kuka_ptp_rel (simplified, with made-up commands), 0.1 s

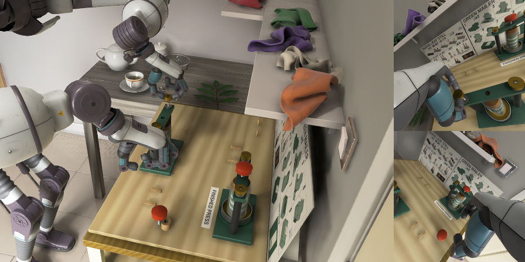R joints 104 70 -77 119 69 -60 32, 687 -276 230, 2 1 -100, 93 37 2, 29, tips 24 24 134, 25 92 135, 8 54 93. L joints 116 45 -93 131 51 -96 101, 620 105 211, 2 2 -100, -96 -29 -2, 11, tips 24 -36 133, 27 -78 135, 9 -56 79. Torso joints 453. Base. Camera 936 -907 841, -16 80 -58, 97 24 6

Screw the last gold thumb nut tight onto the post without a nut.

L: PTP_REL {A1 -0.08, A2 -0.02, A3 -0.04, A4 0.03, A5 -0.10, A6 -0.01, A7 0.07}
L: GRIP(0.0)
